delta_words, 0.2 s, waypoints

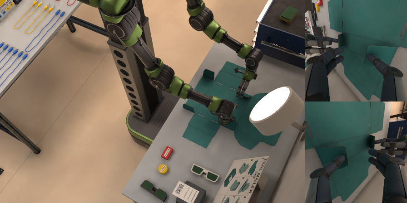R 221 1744 894, 36 72 60, 37 -70 62, 57, tips 0 -36 146, 12 38 147, -12 38 147. L 289 1744 1008, -36 72 -60, 37 70 61, 57, tips 0 36 146, 12 -38 147, -12 -38 147. Base. Camera 1832, -10 86 49, 99 12 0

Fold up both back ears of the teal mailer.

R right 5 down 19 away 7 tipaway 5 tipright 3 open 8t500491500i500500500m500500500 L left 3 down 20 near 8 tipnear 5 tipleft 3 open 8t500509500i500500500m500500500 B500500500
